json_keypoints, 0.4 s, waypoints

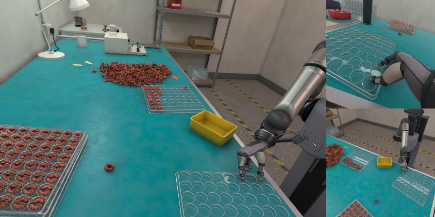R 481 137 15, 9 58 -81, 99 -15 0, 21, tips 13 15 105, 13 61 106, 5 37 57, -8 35 51. Camera 861 469 449, -22 -84 -49, -98 19 11
{"arm": {"points": [471.2, 68.1, 112.6, 461.0, 140.5, 15.2, 502.0, 134.4, 15.3], "thumb": [12.9, 14.7, 104.8], "index": [12.6, 60.6, 105.5], "middle": [5.3, 36.9, 57.2], "ring": [-8.3, 34.9, 50.5]}}

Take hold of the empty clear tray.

{"arm": {"points": [503.5, 50.2, 112.2, 496.2, 121.2, 14.8, 522.5, 119.0, 14.8], "thumb": [12.3, 18.6, 104.2], "index": [12.9, 56.7, 105.0], "middle": [5.3, 36.9, 57.1], "ring": [-8.3, 35.0, 50.5]}}
